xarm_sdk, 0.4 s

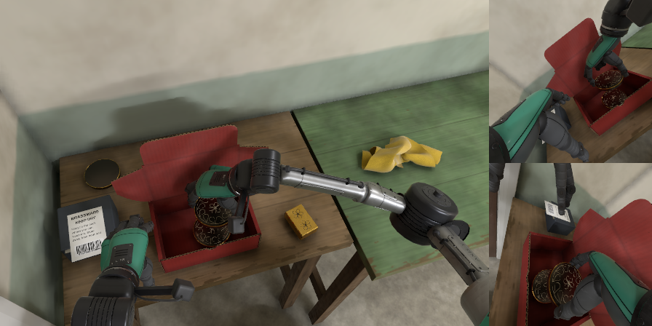R 618 -93 117, 1 -7 -100, 88 48 -2, 85, tips 15 -4 124, 23 96 126, 6 97 125, -10 43 56, -22 41 51. L 599 82 169, 13 -19 -97, -83 51 -21, 96, tips 15 12 123, 21 -106 124, 4 -106 125, -13 -107 122, -28 -104 102. Base. Camera 307 136 851, 40 -40 -82, -67 -75 4
right.set_servo_cartesian([618.5, -93.3, 117.4, -178.7, 3.9, 118.7])
right.set_gripper_position(757)
right.move_thumb(14.5, -3.9, 124.3)
right.move_index(23.3, 96.4, 125.6)
right.move_middle(6.3, 96.7, 125.5)
right.move_ring(-9.8, 43.4, 56.0)
right.move_little(-22.0, 41.4, 51.4)
left.set_servo_cartesian([599.5, 81.5, 169.0, -167.8, -5.1, -122.9])
left.set_gripper_position(850)
left.move_thumb(15.0, 12.0, 123.1)
left.move_index(21.1, -105.7, 124.2)
left.move_middle(4.0, -106.2, 125.3)
left.move_ring(-12.5, -106.9, 121.5)
left.move_little(-28.1, -104.4, 102.2)
base.move(0.0, 0.0, 0.0)

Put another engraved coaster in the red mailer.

right.set_servo_cartesian([623.9, -82.0, 117.6, -179.4, 4.0, 119.1])
right.set_gripper_position(626)
right.move_thumb(15.0, 16.0, 125.6)
right.move_index(22.4, 85.5, 126.9)
right.move_middle(6.3, 88.6, 125.4)
right.move_ring(-9.9, 43.1, 56.5)
right.move_little(-21.7, 41.3, 51.7)
left.set_servo_cartesian([598.8, 81.5, 168.9, -167.8, -5.1, -122.9])
base.move(-0.1, 0.1, 0.0)
